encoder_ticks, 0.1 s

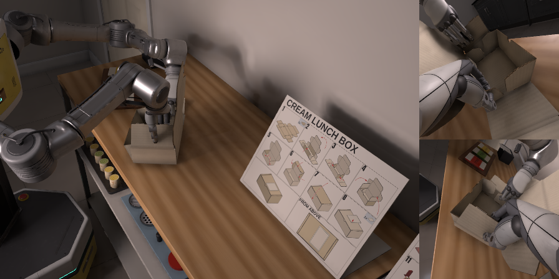R joints 73 48 -51 93 101 -84 -34, 662 -134 111, 1 -17 -98, -4 98 -17, 0, tips 18 46 132, 25 59 134, 6 60 134, -11 60 132. L joints 64 44 -49 96 94 -70 -29, 665 84 43, 1 0 -100, -8 100 0, 0, tips 18 -42 121, 20 -56 123, 7 -49 68, -11 -46 60. Torso joints 582. Base. Camera 928 -1182 920, -8 79 -60, 99 10 0
2880,2592,1471,3106,3194,1097,1663,0,18,46,132,25,59,134,6,60,134,-11,60,132,2774,2550,1487,3135,3114,1249,1724,0,18,-42,121,20,-56,123,7,-49,68,-11,-46,60,582,0,0,2048

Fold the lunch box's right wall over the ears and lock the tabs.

2892,2593,1464,3102,3202,1101,1664,0,19,68,122,22,45,127,6,55,131,-11,56,130,2775,2546,1486,3125,3119,1244,1718,0,21,-68,108,25,-34,108,7,-48,68,-11,-45,61,578,0,0,2048
